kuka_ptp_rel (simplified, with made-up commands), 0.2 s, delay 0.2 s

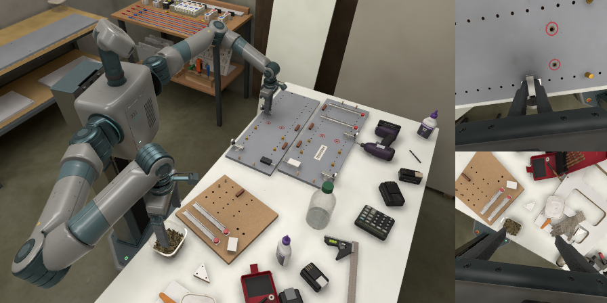R joints 103 71 -71 123 -68 114 -133, 425 -397 1165, 0 -1 -100, 18 -98 1, 122. L joints 100 76 -123 92 91 -66 1, 510 598 839, 0 0 -100, -24 -97 0, 18. Torso joints 715. Base. Camera 750 -828 1971, -23 67 -71, 95 30 -2

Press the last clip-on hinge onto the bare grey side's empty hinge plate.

R: PTP_REL {A1 -0.02, A2 -0.18, A3 -0.05, A4 -0.11, A5 -0.05, A6 0.02, A7 0.05}
L: PTP_REL {A1 -0.85, A2 -0.27, A3 -0.08, A4 -0.48, A5 0.06, A6 0.86, A7 -0.20}
L: GRIP(0.0)
